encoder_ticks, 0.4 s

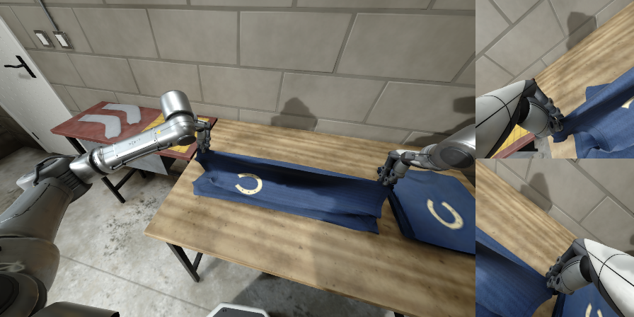R joints 40 90 -41 108 -109 61 -138, 557 -419 140, -8 1 -100, 99 -13 -8, 0, tips 17 41 135, 26 54 136, 8 56 137, -11 51 132. L joints 48 52 -43 120 47 -89 57, 638 204 141, -8 1 -100, -99 13 8, 0, tips 16 -38 135, 25 -53 135, 6 -55 137, -11 -51 131. Torso joints 701. Base. Head 7 44. Camera 137 9 584, 72 9 -69, 13 -99 0
2502,3070,1587,3277,813,2742,483,0,17,41,135,26,54,136,8,56,137,-11,51,132,2595,2634,1562,3413,2578,1037,2693,0,16,-38,135,25,-53,135,6,-55,137,-11,-51,131,701,0,0,2048,2132,2544

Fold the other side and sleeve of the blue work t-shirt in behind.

2507,3043,1577,3248,807,2753,471,0,24,88,108,18,27,122,5,39,128,-11,52,131,2596,2622,1553,3380,2580,1049,2679,0,23,-85,109,18,-28,122,5,-38,127,-11,-51,131,702,0,0,2048,2132,2544
